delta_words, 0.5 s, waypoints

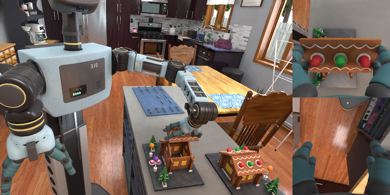R -220 363 301, 0 100 0, 85 0 53, 112, tips 19 -66 131, 19 66 131, -19 66 131, -19 -66 131. L 199 481 659, -12 84 53, 98 1 21, 112, tips 18 76 125, 19 -78 123, -19 -78 123, -19 76 125. Base. Camera 653, 3 43 90, 100 -8 0

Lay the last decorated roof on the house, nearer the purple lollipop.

R left 1 near 1 tipaway 0i500500500m500500500r500500500 L left 2 down 45 near 55 tipaway 2 cw 1t500486506i500522508m500521508r500479508 B500500500
